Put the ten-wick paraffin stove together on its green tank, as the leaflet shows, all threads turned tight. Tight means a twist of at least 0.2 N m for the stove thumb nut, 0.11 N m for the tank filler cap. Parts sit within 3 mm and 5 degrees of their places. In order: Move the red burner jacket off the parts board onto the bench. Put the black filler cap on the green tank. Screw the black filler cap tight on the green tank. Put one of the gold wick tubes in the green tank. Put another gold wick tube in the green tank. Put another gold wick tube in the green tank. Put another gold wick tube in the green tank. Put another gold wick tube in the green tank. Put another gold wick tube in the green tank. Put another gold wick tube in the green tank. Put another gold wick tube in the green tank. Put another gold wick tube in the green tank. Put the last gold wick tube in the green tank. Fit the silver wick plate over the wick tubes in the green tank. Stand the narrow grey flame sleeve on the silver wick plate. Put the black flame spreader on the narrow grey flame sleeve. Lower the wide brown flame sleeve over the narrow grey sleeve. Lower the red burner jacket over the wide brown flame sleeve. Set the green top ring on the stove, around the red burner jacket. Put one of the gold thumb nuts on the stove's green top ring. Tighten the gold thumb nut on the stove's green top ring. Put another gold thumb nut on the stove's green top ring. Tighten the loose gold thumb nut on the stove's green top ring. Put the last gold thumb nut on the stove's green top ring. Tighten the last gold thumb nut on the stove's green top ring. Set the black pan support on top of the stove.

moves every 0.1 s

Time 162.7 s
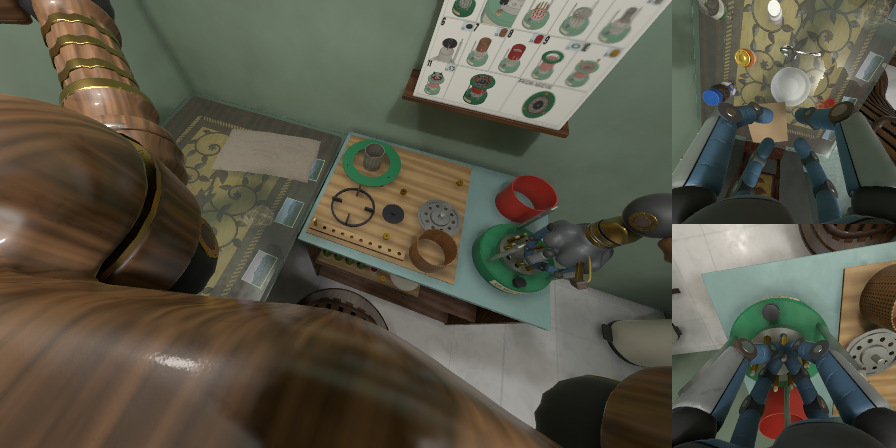C565 R646661295500600500472500596007t500487678i513500679m500513679r487499679e667584193 L327587293500600500576500565050t500535679i535500678m500465678r466500678e397542364

hold
hold
R500505498500500499500
R499510497500500498500
R499511498
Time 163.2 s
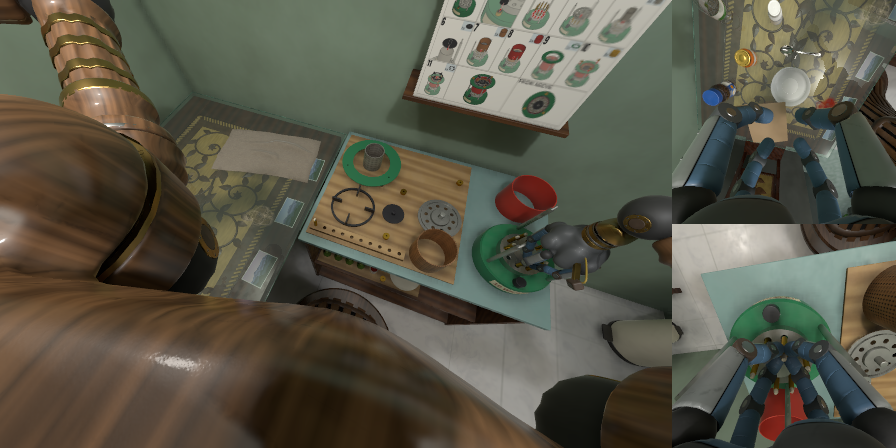C565 R646662294501600500472500596007t500487678i513500679m500513679r487499679e667585192 L327587293500600500576500565050t500535679i535500678m500465678r466500678e397542364

R499510499
R500510499
R500510498
R500506499
